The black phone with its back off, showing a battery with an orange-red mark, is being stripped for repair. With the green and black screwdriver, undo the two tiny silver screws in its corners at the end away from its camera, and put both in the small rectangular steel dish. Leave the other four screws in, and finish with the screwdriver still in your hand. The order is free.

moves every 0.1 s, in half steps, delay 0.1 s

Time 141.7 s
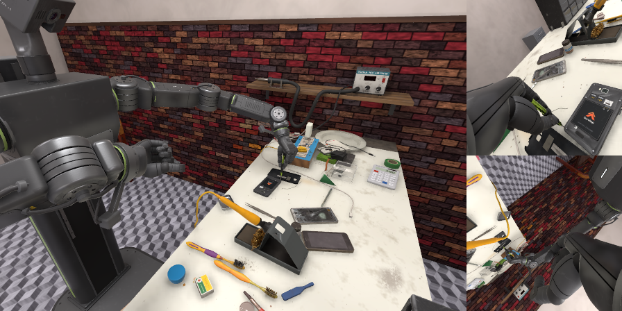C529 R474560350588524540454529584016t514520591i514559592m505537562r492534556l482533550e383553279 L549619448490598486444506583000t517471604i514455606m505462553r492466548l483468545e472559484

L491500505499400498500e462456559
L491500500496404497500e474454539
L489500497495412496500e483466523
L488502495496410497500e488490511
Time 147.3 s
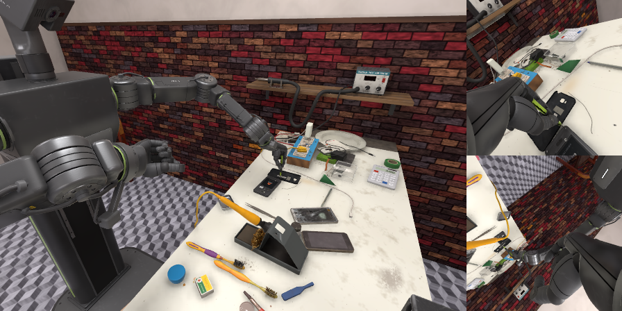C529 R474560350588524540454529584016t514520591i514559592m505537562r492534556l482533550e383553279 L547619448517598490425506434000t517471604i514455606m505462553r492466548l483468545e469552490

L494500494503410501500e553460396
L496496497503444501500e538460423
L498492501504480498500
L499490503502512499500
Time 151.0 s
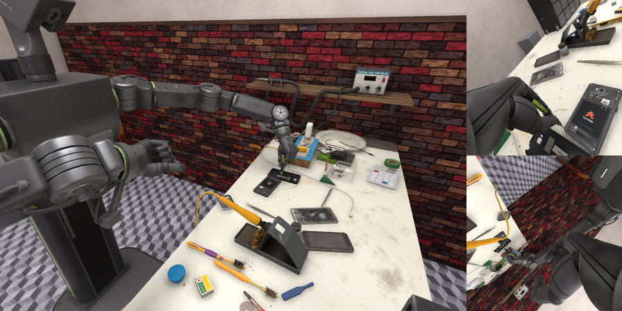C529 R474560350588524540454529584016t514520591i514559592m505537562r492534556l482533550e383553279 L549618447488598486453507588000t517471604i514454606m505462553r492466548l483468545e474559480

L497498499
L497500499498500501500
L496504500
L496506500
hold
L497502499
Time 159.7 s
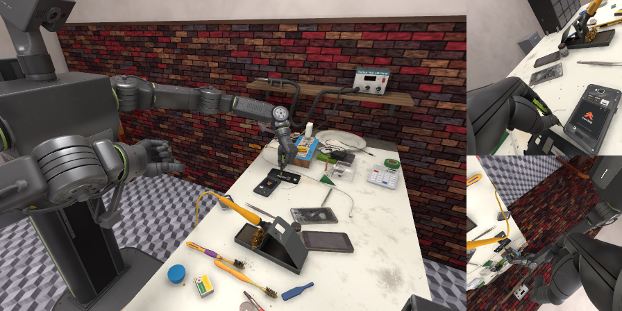C529 R474560350588524540454529584016t514520591i514559592m505537562r492534556l482533550e383553279 L549619447487598485454507588000t517471604i514455606m505462553r492466548l483468545e474562479

hold
hold
L498500501500476500500
L497500504500450500500
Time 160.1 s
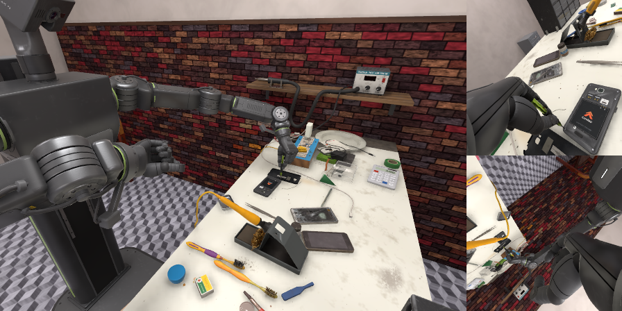C529 R474560350588524540454529584016t514520591i514559592m505537562r492534556l482533550e383553279 L549619447487598486454507588000t517471604i514455606m505462553r492466548l483468545e474562479

L494500506500420500500
L492500507500402500500
L489500506499396498500
L489502501496400497500
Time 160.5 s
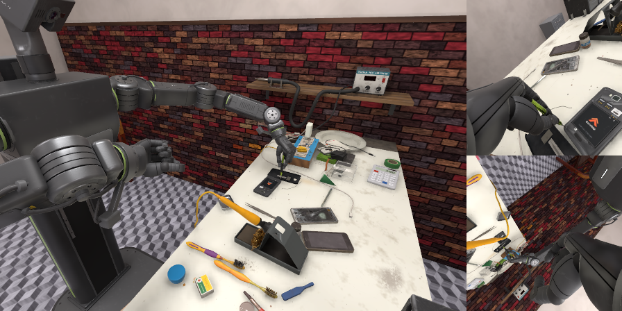C529 R474560350588524540454529584016t514520591i514559592m505537562r492534556l482533550e383553279 L549619448492598484425505566000t517471604i514455606m505462553r492466548l483468545e467559491

L487502498495406496500
L488502495496402497500
L491498496496394497500
L494496497498384496500
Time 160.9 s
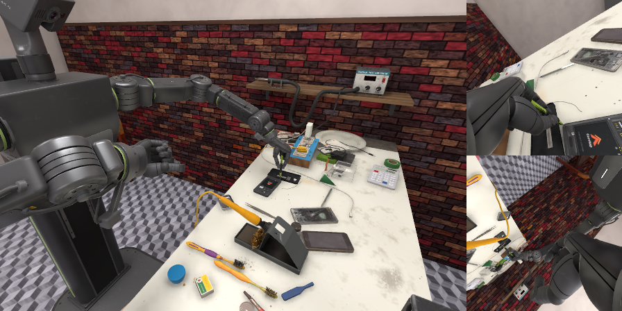C529 R474560350588524540454529584016t514520591i514559592m505537562r492534556l482533550e383553279 L548620449502598481402505517000t517471604i514455606m505462553r492466548l483468545e463554498

L495496498500376496500
L494496497500378496500e544514442
L494496497502388495500
L494494497503416496500
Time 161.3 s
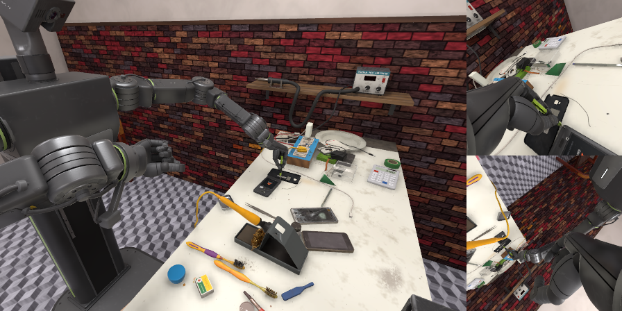C529 R474560350588524540454529584016t514520591i514559592m505537562r492534556l482533550e383553279 L547620448514598485412505453000t517471604i514455606m505462553r492466548l483468545e466556493

L494494497502450499500
L496490500502488499500
L498488501501520502500
L500488504501558502500
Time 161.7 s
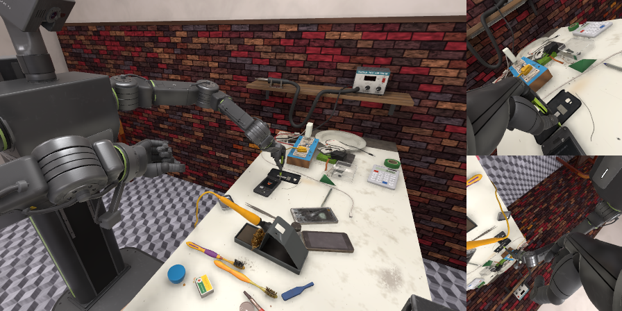C529 R474560350588524540454529584016t514520591i514559592m505537562r492534556l482533550e383553279 L547619448519598492434507425000t517471604i514455606m505462553r492466548l483468545e471557486

L504492503501596502500
L504496503502620499500
L504498503500628500500
L503496501499624498500
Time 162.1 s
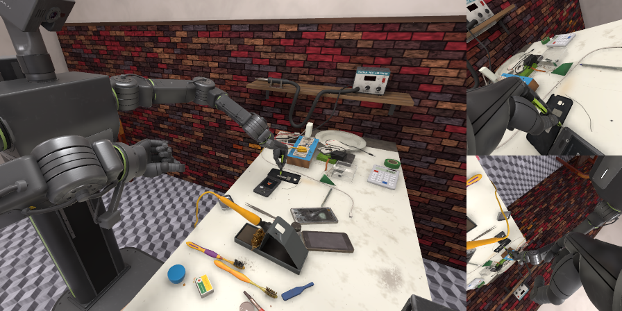C529 R474560350588524540454529584016t514520591i514559592m505537562r492534556l482533550e383553279 L547618448513598486409506459000t517471604i514455606m505462553r492466548l483468545e465555494

L505494502499614498500
L507492501498604496500
L509492500498598496500
L508494498498604496500
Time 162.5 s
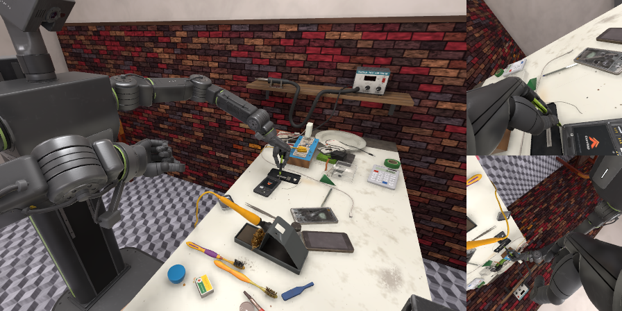C529 R474560350588524540454529584016t514520591i514559592m505537562r492534556l482533550e383553279 L548618448500598482403504524000t517471604i514455606m505462553r492466548l483468545e463554498

L506494494496612497500
L502496492496606497500
L501496488495588498500
L497500490496558497500
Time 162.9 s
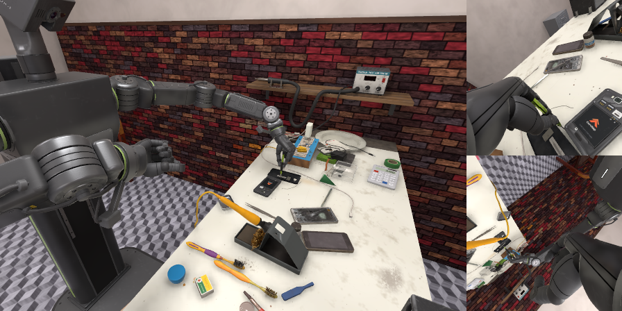C529 R474560350588524540454529584016t514520591i514559592m505537562r492534556l482533550e383553279 L549618448490598484433505574000t517471604i514455606m505462553r492466548l483468545e469560489

L494502494
L495504498
L496504500
L497504499
